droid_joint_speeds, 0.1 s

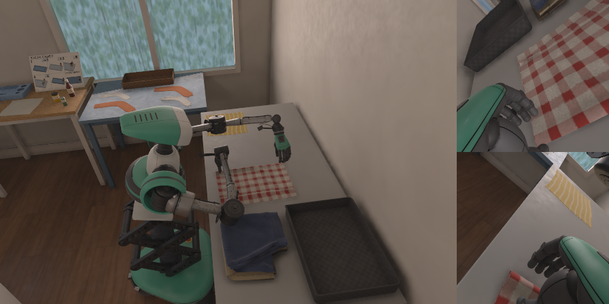R joints 82 15 -74 115 70 -71 6, 337 152 47, -1 -1 -100, 1 100 -1, 42, tips 15 18 125, 21 76 125, 4 75 125, -13 76 122, -28 78 109. L joints 96 24 -69 39 106 -83 -72, 680 165 49, 0 0 -100, -10 100 0, 41, tips 15 -19 124, 21 -75 125, 4 -75 125, -13 -76 121, -27 -78 109. Torso joints 149. Base. Camera 291 -1136 1173, 6 78 -62, 99 -13 -6

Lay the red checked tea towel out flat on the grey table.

[-0.03, -0.01, -0.06, -0.02, -0.04, 0.02, -0.05, 0.56, 0.000, 0.000, 0.000, 0.000, 0.000, 0.000, 0.000, 0.000, 0.000, 0.000, 0.000, 0.000, 0.000, 0.000, 0.000, -0.07, -0.03, 0.06, -0.12, 0.05, 0.00, -0.16, 0.57, 0.000, 0.000, 0.000, 0.000, 0.000, 0.000, 0.000, 0.000, 0.000, 0.000, 0.000, 0.000, 0.000, 0.000, 0.000, 0.000, 0.000, 0.000, 0.00]
